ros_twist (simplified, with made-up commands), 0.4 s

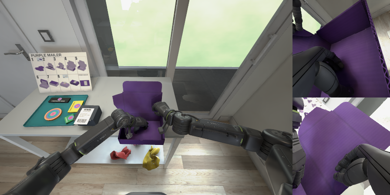R 514 -49 925, 43 23 -87, 76 42 49, 2, tips 13 31 104, 17 47 106, 4 45 105, -10 47 102, -23 49 92. L 459 30 814, 0 1 -100, -48 88 1, 45, tips 11 -7 104, 16 -63 104, 3 -66 104, -11 -71 102, -23 -72 92. Base. Head 0 45. Camera 132 0 1416, 71 0 -71, 0 -100 0

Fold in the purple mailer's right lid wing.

right_twist: {linear: {x: 0.003, y: 0.003, z: 0.000}, angular: {x: -0.01, y: -0.02, z: -0.03}}
right_gripper: {position: 0.004}
right_thumb: {thumb_x: 0.000, thumb_y: 0.000, thumb_z: 0.000}
right_index: {index_x: 0.000, index_y: 0.000, index_z: 0.000}
right_middle: {middle_x: -0.003, middle_y: 0.005, middle_z: 0.000}
right_ring: {ring_x: -0.003, ring_y: -0.001, ring_z: -0.001}
right_little: {little_x: 0.000, little_y: 0.000, little_z: 0.000}
left_twist: {linear: {x: 0.000, y: 0.000, z: 0.000}, angular: {x: 0.00, y: 0.00, z: 0.00}}
left_gripper: {position: 0.047}
left_thumb: {thumb_x: 0.000, thumb_y: 0.000, thumb_z: 0.000}
left_index: {index_x: 0.000, index_y: 0.000, index_z: 0.000}
left_middle: {middle_x: 0.000, middle_y: 0.000, middle_z: 0.000}
left_ring: {ring_x: 0.000, ring_y: 0.000, ring_z: 0.000}
left_little: {little_x: 0.000, little_y: 0.000, little_z: 0.000}
cmd_vel: {linear: {x: 0.000, y: 0.000}, angular: {z: 0.000}}
head: {pan: 0.00, tilt: 0.00}
